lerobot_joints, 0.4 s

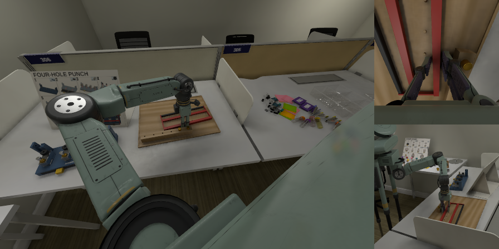R joints -18 104 95 104 -102 -82 -162, 635 -279 26, 0 1 -100, -97 23 0, 26. Torso joints 565. Base. Head -32 48. Camera 223 -42 543, 57 -36 -74, -53 -85 0
{"j1.pos": -17.7, "j2.pos": 103.7, "j3.pos": 95.2, "j4.pos": 104.3, "j5.pos": -102.1, "j6.pos": -82.1, "j7.pos": -161.6, "grip.pos": 22, "t1.pos": 565.5, "forward.pos": 0.0, "left.pos": 0.0, "turn_left.pos": 0.0, "pan.pos": -32.1, "tilt.pos": 48.0}

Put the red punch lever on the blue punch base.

{"j1.pos": -17.9, "j2.pos": 103.7, "j3.pos": 95.1, "j4.pos": 104.8, "j5.pos": -101.6, "j6.pos": -81.7, "j7.pos": -162.0, "grip.pos": 0, "t1.pos": 565.5, "forward.pos": 0.1, "left.pos": 0.1, "turn_left.pos": 0.0, "pan.pos": -32.1, "tilt.pos": 48.0}
